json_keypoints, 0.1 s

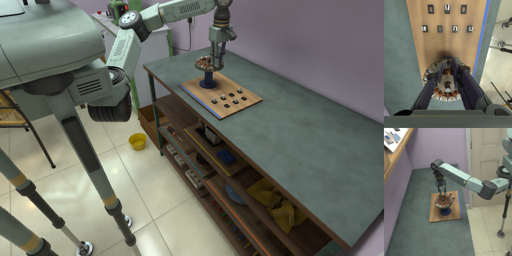R 730 33 156, 0 0 -100, -100 6 0, 22. Base. Camera 103 -601 545, 45 59 -67, 80 -60 0
{"arm": {"points": [729.7, 32.9, 276.4, 750.7, 32.0, 156.4, 709.0, 34.3, 156.3]}, "base": [0.0, 0.0, 0.000]}

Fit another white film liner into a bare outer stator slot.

{"arm": {"points": [727.2, 26.7, 289.3, 748.4, 25.7, 169.4, 706.7, 28.1, 169.3]}}
